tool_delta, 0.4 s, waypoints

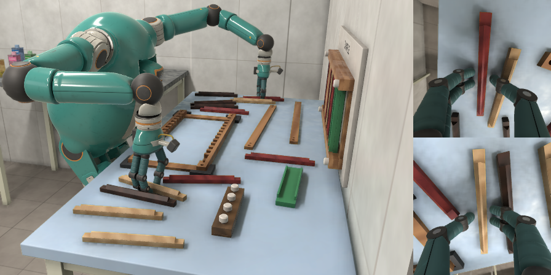R -130 442 849, 0 100 0, -51 0 -86, 26, tips 0 -22 145, 12 21 147, -12 21 147. L 248 441 1683, 0 100 0, -4 0 -100, 25, tips 0 22 145, 12 -20 147, -12 -20 147. Base. Camera 458, 0 35 94, 100 -1 0

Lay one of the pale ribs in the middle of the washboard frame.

R500500501500500500491t500504500i500495500m500495500 L500500501500500500490t500495500i500505500m500505500 B500500500
